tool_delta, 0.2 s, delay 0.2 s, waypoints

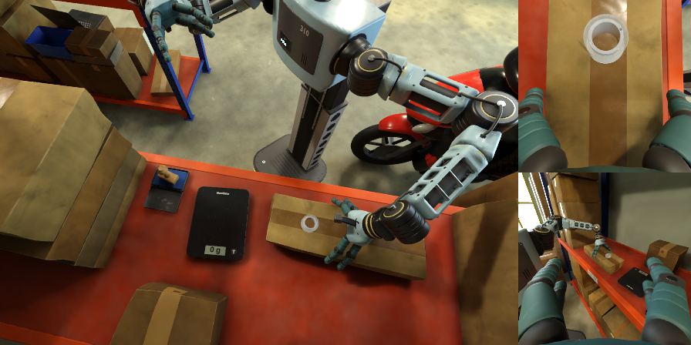R -178 428 540, 65 17 -74, -75 -1 -66, 112, tips 19 -66 131, 19 66 131, -19 66 131, -19 -66 131. L 211 709 123, -37 92 7, 22 1 98, 112, tips 19 85 119, 19 -85 121, -19 -92 114, -19 94 113. Camera 771, 0 92 39, 100 0 0

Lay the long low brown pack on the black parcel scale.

R500501500500500500500 L543546517501501497500t500498501i500502501m500508506r500492507
